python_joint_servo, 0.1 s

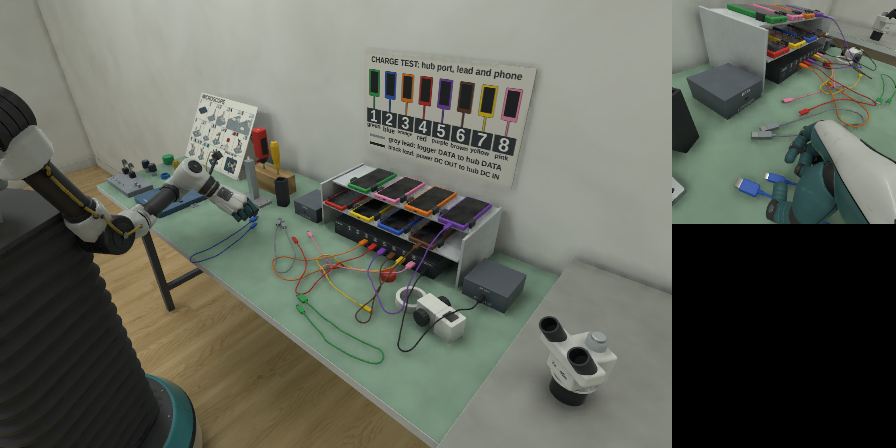R joints 17 3 77 -41 -81 116, 503 -379 796, 42 -13 -90, -27 -96 1, 13, tips 18 27 106, 17 67 108, 6 43 74, -10 40 66, -21 39 60. Torso joints 359. Base. Camera -517 -938 1442, 82 22 -52, 23 -97 -4
arm.servo_j([0.298, 0.052, 1.347, -0.709, -1.422, 2.030])
arm.gripper.move(0.013)
arm.move_thumb(0.018, 0.027, 0.106)
arm.move_index(0.017, 0.067, 0.108)
arm.move_middle(0.006, 0.043, 0.074)
arm.move_ring(-0.010, 0.040, 0.066)
arm.move_little(-0.021, 0.039, 0.060)
torso.move(0.359)
base.move(0.000, 0.000, 0.000)

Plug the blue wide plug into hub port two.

arm.servo_j([0.297, 0.028, 1.314, -0.726, -1.394, 2.051])
arm.gripper.move(0.014)
arm.move_index(0.017, 0.067, 0.107)
arm.move_middle(0.006, 0.044, 0.074)
arm.move_little(-0.022, 0.039, 0.059)
base.move(0.000, 0.000, 0.001)
